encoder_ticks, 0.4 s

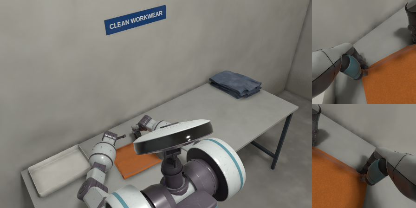R joints 52 29 -36 67 28 -58 26, 866 -312 822, 0 0 -100, 100 -9 0, 1, tips 21 40 154, 29 61 154, 6 61 153. L joints 65 3 -59 52 21 -58 45, 880 -91 822, -1 -1 -100, -100 6 1, 0, tips 21 -44 153, 31 -63 155, 6 -63 154. Torso joints 551. Base. Camera -426 368 2176, 68 -45 -58, -58 -81 -4
2634,2377,1642,2812,2362,1390,2342,1,21,40,154,29,61,154,6,61,153,2787,2080,1371,2638,2289,1388,2559,0,21,-44,153,31,-63,155,6,-63,154,551,0,0,2048

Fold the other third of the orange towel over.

2635,2378,1642,2816,2361,1387,2343,0,25,72,142,28,42,145,7,54,150,2788,2083,1372,2643,2288,1383,2560,0,25,-75,141,28,-41,146,6,-54,149,550,0,0,2048
